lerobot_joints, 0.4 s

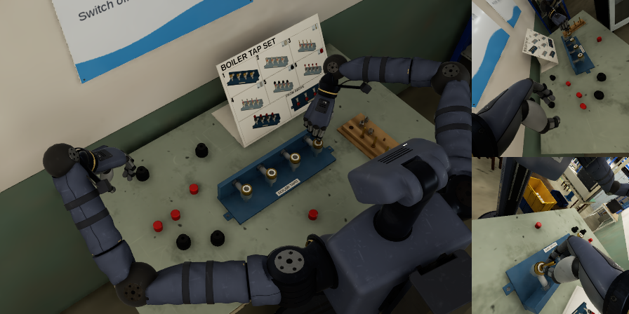R joints 108 35 -118 84 -34 76 83, 493 -134 930, 0 0 -100, -65 76 0, 0, tips 16 38 124, 17 56 125, 7 45 63, -10 43 56, -22 42 51. L joints 75 68 -33 71 104 -110 -53, 480 481 1093, 1 0 -100, -44 90 0, 35, tips 15 -22 124, 24 -72 125, 6 -72 126, -10 -40 66, -21 -39 59. Torso joints 622. Base. Camera -253 512 2139, 53 -25 -81, -43 -90 0
{"right_j1.pos": 108.1, "right_j2.pos": 34.6, "right_j3.pos": -118.1, "right_j4.pos": 84.1, "right_j5.pos": -34.4, "right_j6.pos": 75.9, "right_j7.pos": 83.1, "right_grip.pos": 0, "right_thumb_x.pos": 15.8, "right_thumb_y.pos": 38.0, "right_thumb_z.pos": 124.0, "right_index_x.pos": 16.9, "right_index_y.pos": 56.0, "right_index_z.pos": 125.1, "right_middle_x.pos": 6.5, "right_middle_y.pos": 45.1, "right_middle_z.pos": 63.1, "right_ring_x.pos": -10.0, "right_ring_y.pos": 43.1, "right_ring_z.pos": 55.9, "right_little_x.pos": -21.8, "right_little_y.pos": 41.6, "right_little_z.pos": 51.4, "left_j1.pos": 75.1, "left_j2.pos": 68.3, "left_j3.pos": -33.0, "left_j4.pos": 71.1, "left_j5.pos": 104.3, "left_j6.pos": -109.8, "left_j7.pos": -53.3, "left_grip.pos": 36, "left_thumb_x.pos": 14.5, "left_thumb_y.pos": -21.9, "left_thumb_z.pos": 124.3, "left_index_x.pos": 23.6, "left_index_y.pos": -71.5, "left_index_z.pos": 125.4, "left_middle_x.pos": 6.3, "left_middle_y.pos": -71.9, "left_middle_z.pos": 125.7, "left_ring_x.pos": -9.8, "left_ring_y.pos": -39.9, "left_ring_z.pos": 65.7, "left_little_x.pos": -21.4, "left_little_y.pos": -38.8, "left_little_z.pos": 59.4, "t1.pos": 621.9, "forward.pos": 0.0, "left.pos": 0.0, "turn_left.pos": 0.0}

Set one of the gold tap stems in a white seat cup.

{"right_j1.pos": 107.3, "right_j2.pos": 34.5, "right_j3.pos": -118.1, "right_j4.pos": 83.9, "right_j5.pos": -34.8, "right_j6.pos": 75.4, "right_j7.pos": 82.8, "right_grip.pos": 0, "right_thumb_x.pos": 17.3, "right_thumb_y.pos": 48.0, "right_thumb_z.pos": 120.9, "right_index_x.pos": 18.3, "right_index_y.pos": 45.7, "right_index_z.pos": 121.2, "right_middle_x.pos": 6.5, "right_middle_y.pos": 45.1, "right_middle_z.pos": 63.0, "right_ring_x.pos": -10.2, "right_ring_y.pos": 43.4, "right_ring_z.pos": 55.6, "right_little_x.pos": -21.1, "right_little_y.pos": 40.7, "right_little_z.pos": 52.3, "left_j1.pos": 75.2, "left_j2.pos": 68.3, "left_j3.pos": -33.0, "left_j4.pos": 71.0, "left_j5.pos": 104.2, "left_j6.pos": -109.8, "left_j7.pos": -53.3, "left_grip.pos": 36, "left_thumb_x.pos": 14.7, "left_thumb_y.pos": -21.6, "left_thumb_z.pos": 124.3, "left_index_x.pos": 23.6, "left_index_y.pos": -71.9, "left_index_z.pos": 125.4, "left_middle_x.pos": 6.3, "left_middle_y.pos": -72.0, "left_middle_z.pos": 125.6, "left_ring_x.pos": -9.9, "left_ring_y.pos": -39.8, "left_ring_z.pos": 65.1, "left_little_x.pos": -21.2, "left_little_y.pos": -38.9, "left_little_z.pos": 59.5, "t1.pos": 621.5, "forward.pos": 0.0, "left.pos": 0.0, "turn_left.pos": 0.0}
